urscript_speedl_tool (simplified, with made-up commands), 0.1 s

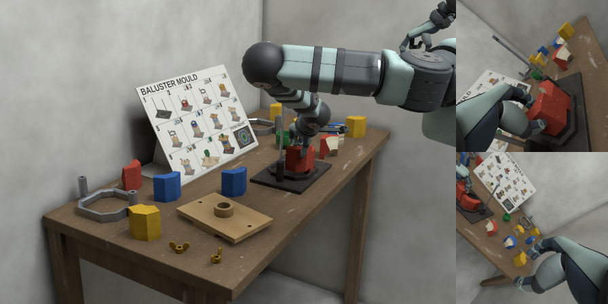R 574 277 1521, 0 100 0, -81 0 58, 43, tips 13 11 104, 20 67 105, 5 67 105, -8 34 55. L 207 502 1311, -4 97 24, 20 24 -95, 24, tips 13 -21 104, 20 -57 105, 6 -57 105, -8 -36 47. Base. Camera 598, 0 36 93, 100 0 0

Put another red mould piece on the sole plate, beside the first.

right: speedl(in_tool([0.000, 0.000, 0.000, 0.00, 0.00, 0.00]), a=5)
right: rq_move(117)
right: set_thumb([0.000, 0.000, 0.000])
right: set_index([0.000, 0.000, 0.000])
right: set_middle([0.000, 0.000, 0.000])
right: set_ring([0.000, 0.000, 0.000])
left: speedl(in_tool([0.004, 0.001, 0.006, 0.03, 0.01, 0.00]), a=5)
left: rq_move(228)
left: set_thumb([0.000, 0.000, 0.000])
left: set_index([0.000, 0.000, 0.000])
left: set_middle([0.000, 0.000, 0.000])
left: set_ring([0.000, 0.000, 0.000])
set_base([0.000, 0.000, 0.00])
